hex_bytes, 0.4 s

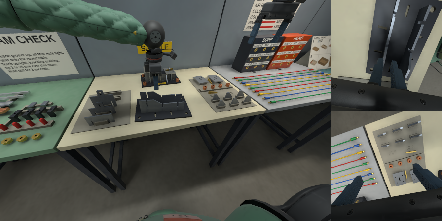R 433 99 573, 0 100 0, -99 0 -15, 110. L -48 274 484, 0 100 0, 13 0 -99, 17. Camera 389, 0 67 74, 100 0 0

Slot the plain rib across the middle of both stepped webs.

8058077FA8008008010003DB9B47367E98047B1D8E
